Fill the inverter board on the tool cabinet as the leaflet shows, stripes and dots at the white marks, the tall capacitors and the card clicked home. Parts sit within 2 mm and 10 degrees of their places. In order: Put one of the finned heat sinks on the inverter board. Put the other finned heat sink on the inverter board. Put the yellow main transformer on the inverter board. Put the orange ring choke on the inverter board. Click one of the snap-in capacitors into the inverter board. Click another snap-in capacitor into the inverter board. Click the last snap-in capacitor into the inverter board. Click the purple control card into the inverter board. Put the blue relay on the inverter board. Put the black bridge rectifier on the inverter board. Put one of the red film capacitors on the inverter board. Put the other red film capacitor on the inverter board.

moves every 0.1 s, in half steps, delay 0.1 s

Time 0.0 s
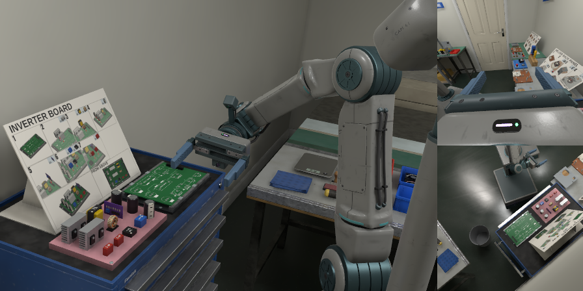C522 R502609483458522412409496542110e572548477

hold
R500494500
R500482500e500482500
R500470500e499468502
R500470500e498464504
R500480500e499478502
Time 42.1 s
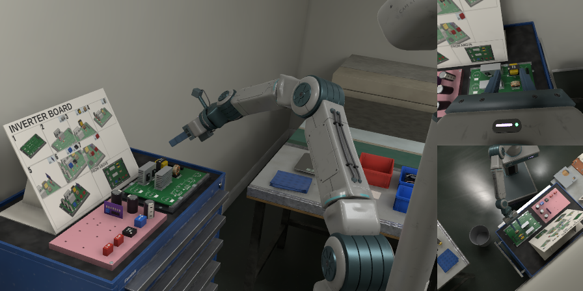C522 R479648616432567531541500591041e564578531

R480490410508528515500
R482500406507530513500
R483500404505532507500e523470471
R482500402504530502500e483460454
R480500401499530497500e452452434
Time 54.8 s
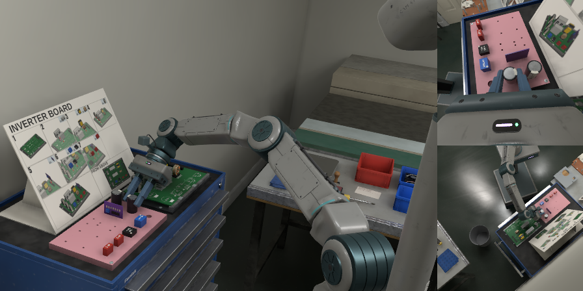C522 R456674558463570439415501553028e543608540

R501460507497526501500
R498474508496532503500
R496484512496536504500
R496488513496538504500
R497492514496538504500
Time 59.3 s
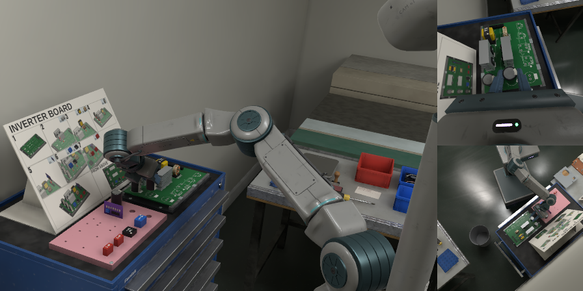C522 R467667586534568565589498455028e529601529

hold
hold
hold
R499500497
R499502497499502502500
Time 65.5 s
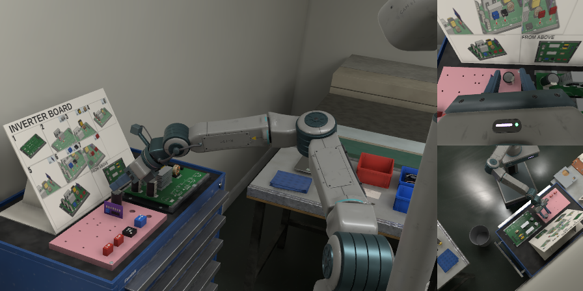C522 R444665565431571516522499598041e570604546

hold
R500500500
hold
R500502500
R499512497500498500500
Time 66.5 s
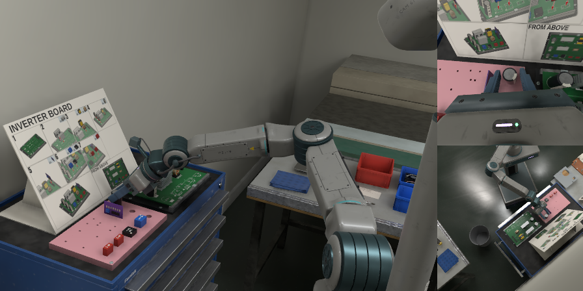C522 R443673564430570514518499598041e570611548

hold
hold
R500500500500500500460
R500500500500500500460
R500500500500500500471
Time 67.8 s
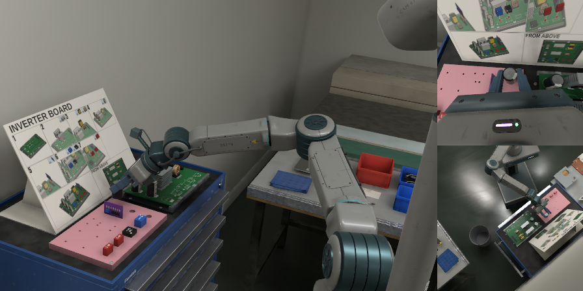C522 R444664565431570517523499597028e571605546

R533474519500534500500
R536488518500536500500
R536494518500538500500
R538496519500538500500
R538498519498536499500
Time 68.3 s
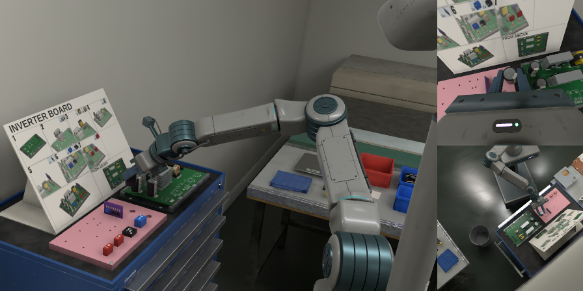C522 R453657570439570538552499585028e573592541

R538498519500536500500e499488493
R538500519500538500500
R538500519500538500500
R536500518501536498500
R537502516501536498500
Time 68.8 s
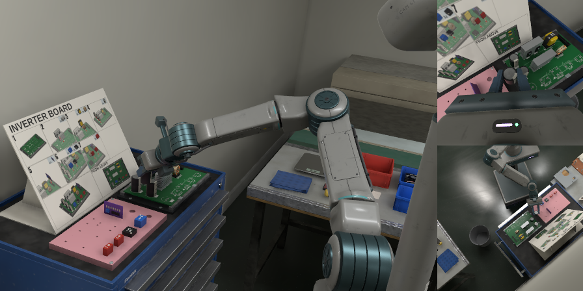C522 R463657575456569557578499562028e573587538

R538504514500538500500
R539506515500538500500e486498497
R539514515498536499500e484506501
R538528514499536497500e480512504
R532540512501532498500
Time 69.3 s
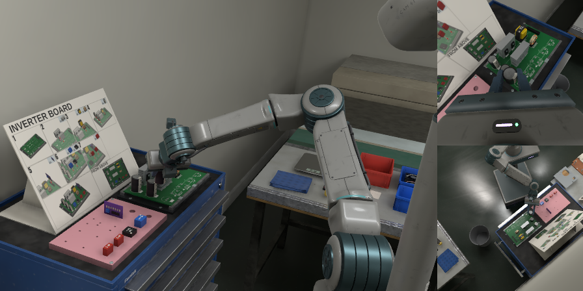C522 R474658579478570568595499532028e569586537

R522548509500522500500
R511548505500510500500
R505530503500504500500
R500510500
hold
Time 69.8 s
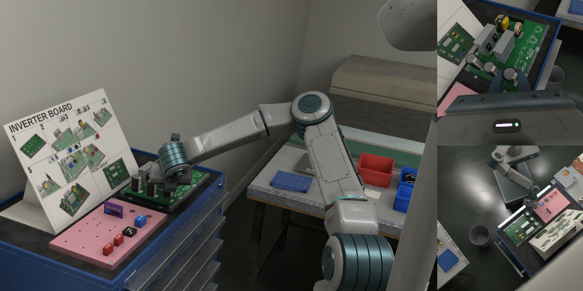C522 R479669581490569571599498515028e565591539

hold
R499500497500502500500
R497502496500504500500
R497506496
R500512500500502500500
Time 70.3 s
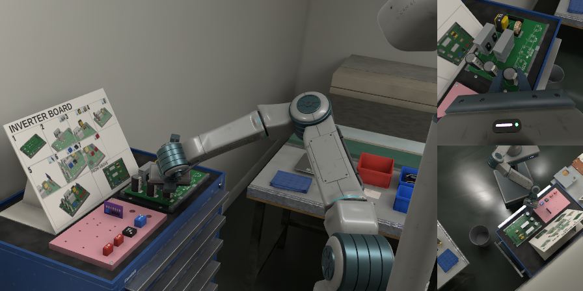C522 R479669581491569571599498514028e564591539

R502514501
R500512500
hold
hold
R500510500
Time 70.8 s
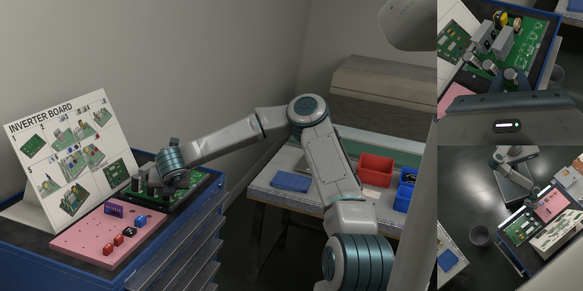C522 R479672581492569572599498513028e563593540

R500516500
R500520500
R500524500
hold
hold
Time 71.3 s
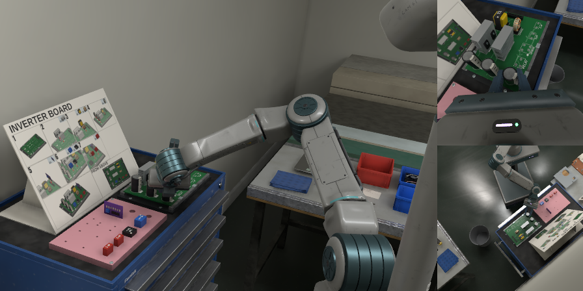C522 R479672581492568572599499513028e562593540

R499512502
R500504500
R500498500
R500492500
hold
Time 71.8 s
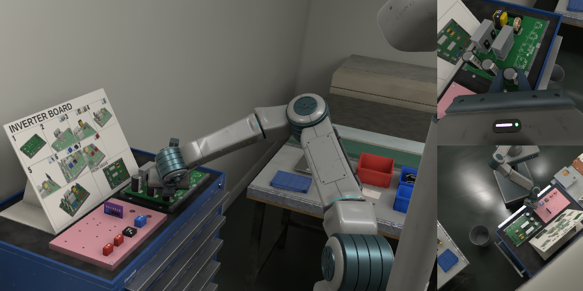C522 R479672581492569572599498513028e563592539

hold
R500492500500500500510
hold
hold
hold
hold
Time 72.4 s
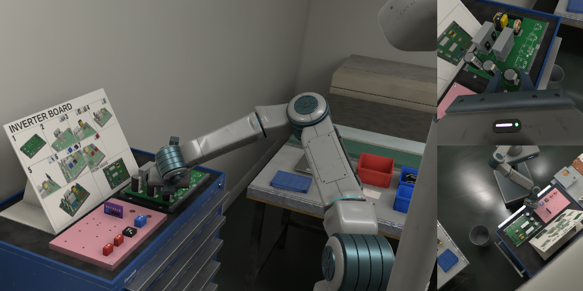C522 R479671581492569572599498513038e563592539

hold
hold
R500472500e508490497
R497444496500498500500e514474489
R487436489500488500500e516468486
R473446478500476500477
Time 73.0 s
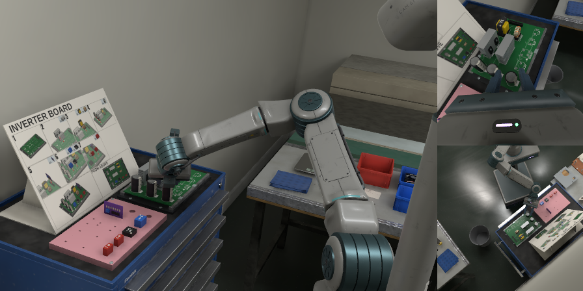C522 R478663581491569572599499514038e564589538

R462466472500468500500
R460486469502464501500
R458498468502462501500
R457500465502462501500
R459500466502462501500e512510508
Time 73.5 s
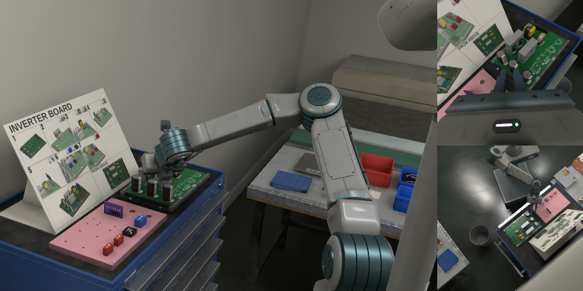C522 R468657573469569566590498544015e568585536

R459500466500462500500e511514510
R459500466499462502500
R457500465501462503500
R458498463502462501500
R458500463500462500500
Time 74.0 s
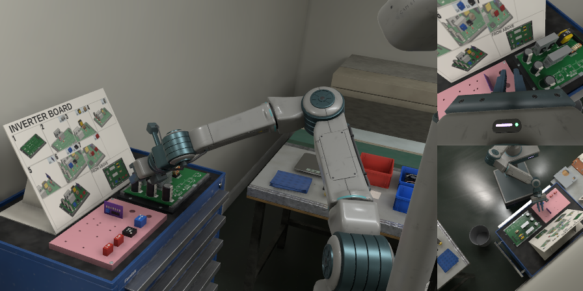C522 R456658563448568551569498572015e570587538

R461500463499462502500
R461504463501462503500
R463516466501466503500
R468532471500470500500e489534517
R482544482500482500500
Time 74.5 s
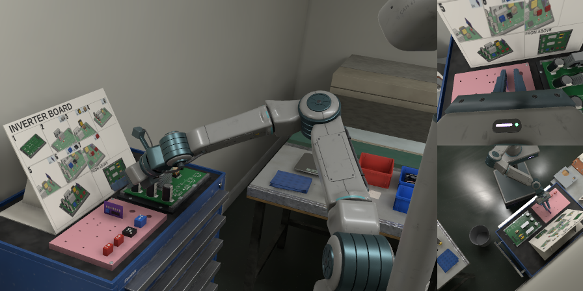C522 R446660553433568531541499591015e569590539

R494548495
R501532498500498500500
hold
hold
hold
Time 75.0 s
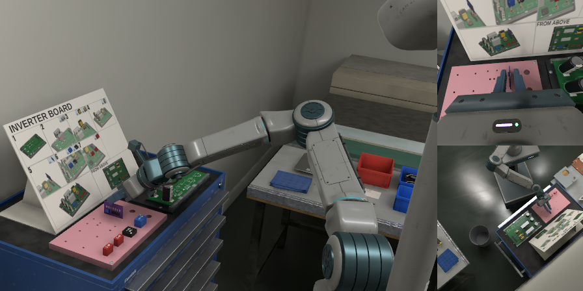C522 R445668552431568527536499593015e567597543

R498518499
R496532498
R496528498
R500512500
R502502501
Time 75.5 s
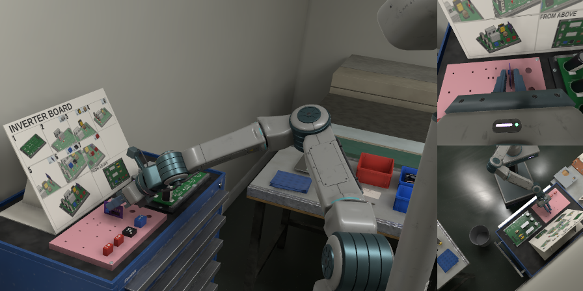C522 R444673551431568527535499593015e566600544

hold
R500500500499500502484
R500500500
R500500500500500500500
hold
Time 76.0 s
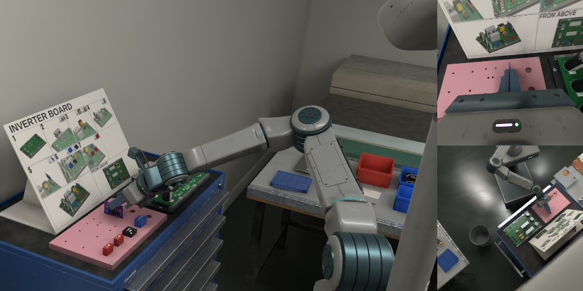C522 R444673551431567527536499593001e566601544

hold
hold
R500472500
R502442501e508458484
R504422509e515448479
R509422522e520450478
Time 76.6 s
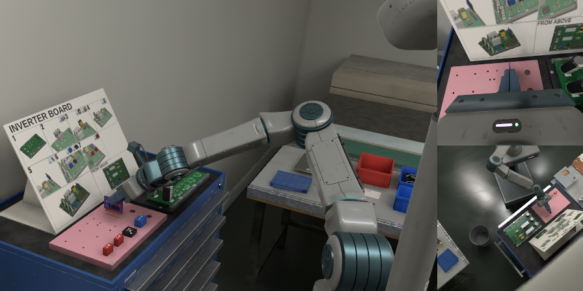C522 R444667552431567527536499593001e567596542

R521440553e529466486
R532462579e538492499
R540484596e541516512
R541496601e539534520
R541500601e538546523
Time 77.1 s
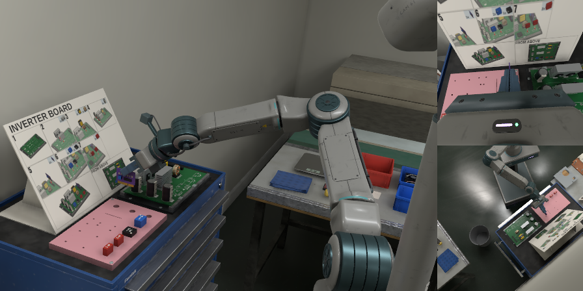C522 R450654567431568527536499593001e575591540

R543500602
R543500602
R541502601
R541502601500502500500
R541500601
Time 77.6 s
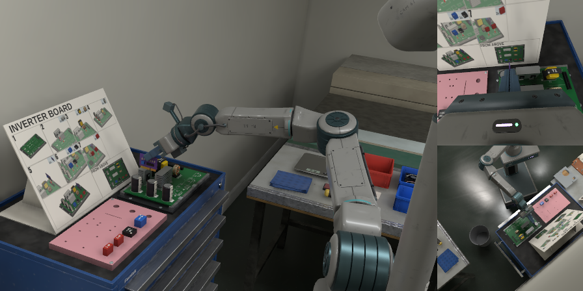C522 R462654595431568526535499594001e583605546

R541500601
R540502600
R540504600
R540508596
R532528579
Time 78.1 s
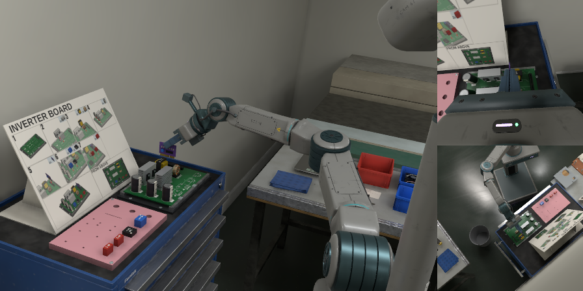C522 R472654622431568526536500593001e580618550

R523548556
R513554533
R504548513
R503530504
hold
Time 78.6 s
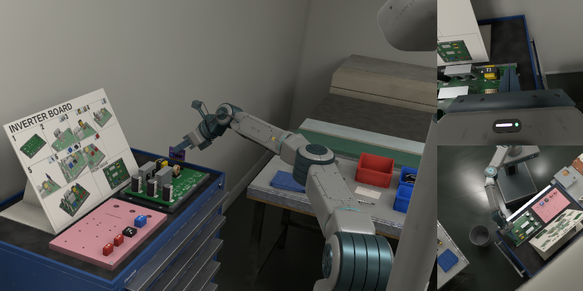C522 R478665635431568526536500593001e573628551

hold
hold
hold
R495500497
R491502496502500501500
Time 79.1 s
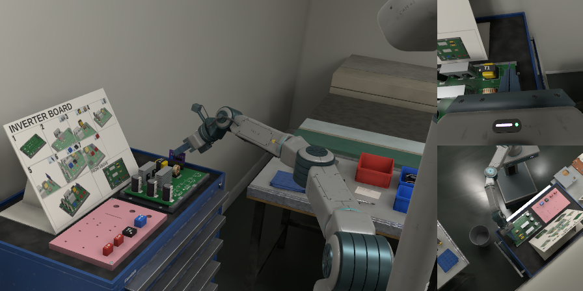C522 R478667635432568527536499593001e573629551

R493504496
R498508499
R500512500
R500514500
R500510500
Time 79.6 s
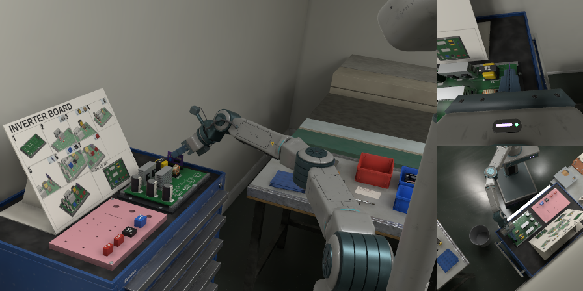C522 R477669635431567527536499593001e573630551

hold
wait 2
R500506500
R500510500
R500514500
R500516500499500497500
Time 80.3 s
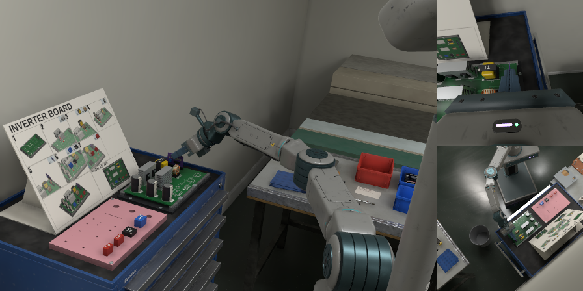C522 R477669634431567528536499593001e574631551

hold
hold
R500508500
R500502500
R500498500
R500492500
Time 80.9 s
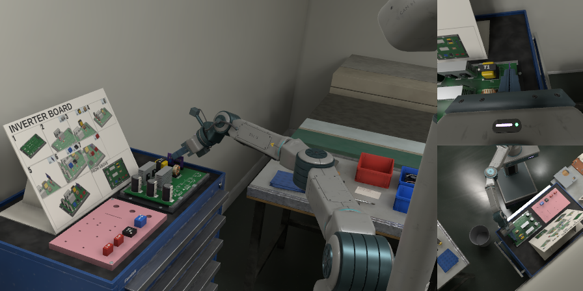C522 R477670634431567527536499593001e573631551

hold
hold
R502492501500500500513
hold
hold
hold
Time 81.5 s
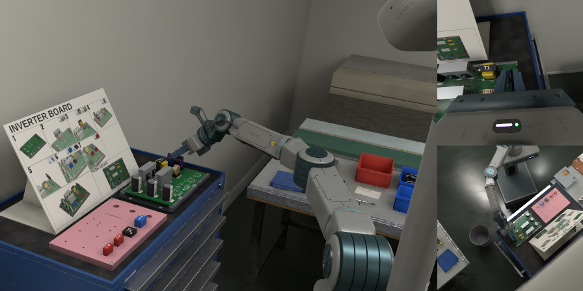C522 R477668635431567527536499593014e574630551

hold
hold
R499474493500498500500
R496450485501494498500
R493454461501482498500
R488476438499472497519
